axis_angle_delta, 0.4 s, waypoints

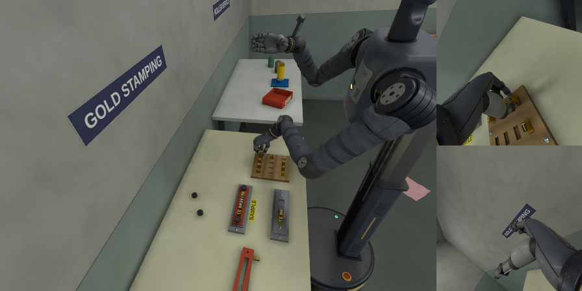R 433 -84 1457, 5 98 17, 98 -9 20, 96, tips 15 -12 123, 21 106 124, 4 106 125, -13 107 122, -28 104 102. L 449 -86 897, 1 14 -99, -100 4 0, 3, tips 15 -34 124, 16 -59 125, 6 -44 69, -10 -40 61, -21 -39 55. Base. Camera 396 820 1726, 23 -73 -65, -97 -23 -9

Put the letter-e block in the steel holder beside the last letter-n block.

right position: 0.0 0.1 0.0
left position: -1.8 5.2 3.3; rotation: -0.01 0.02 -1.00 22.4; gripper: 0.0; thumb: 0.1 -1.1 -0.3; index: 0.1 1.0 -0.4; middle: 0.0 0.0 -0.4; ring: 0.0 -0.1 -0.4; little: 0.0 -0.1 -0.2
base: 0.0 0.0 0.0
